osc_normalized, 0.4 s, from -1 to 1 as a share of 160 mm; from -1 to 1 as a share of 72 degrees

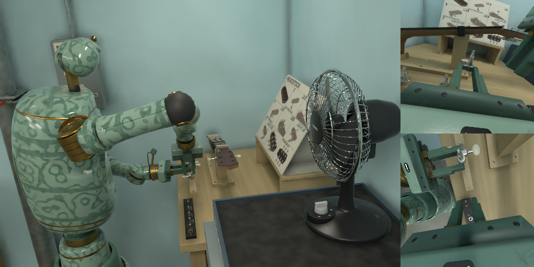R 434 -69 123, 6 24 -97, 97 -23 0, 22. L 456 29 90, 97 -26 2, -26 -97 0, 23. Base. Camera 123 -1350 735, 26 91 -33, 95 -30 -9

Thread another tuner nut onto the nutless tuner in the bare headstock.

[-0.184, -0.547, -0.110, -0.136, 0.033, 0.000, 0.60, 0.000, 0.000, 0.000, 0.000, 0.000, 0.000, 1.00, 0.000, 0.000, 0.000]
